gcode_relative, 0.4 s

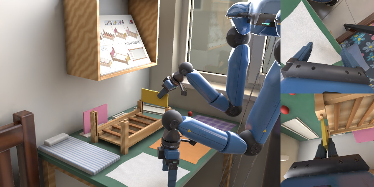R 420 -370 915, 48 -42 -77, 67 74 0, 11. L 486 219 786, 0 0 -100, 0 100 0, 94. Base. Camera 706 1154 1399, -11 -95 -29, -99 10 2

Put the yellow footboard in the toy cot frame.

T1 G91 G1 X0.4 Y-0.1 Z-5.4 A0.0 B0.0 C0.0 S0.4
